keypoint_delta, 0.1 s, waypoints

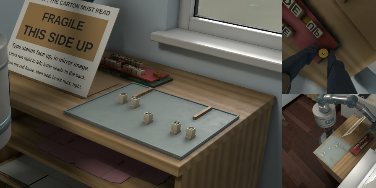R -191 529 1759, 0 100 0, -99 0 15, 36. Base. Camera 576, 2 37 93, 100 -6 0

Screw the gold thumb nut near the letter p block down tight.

R500480500524500497475499504
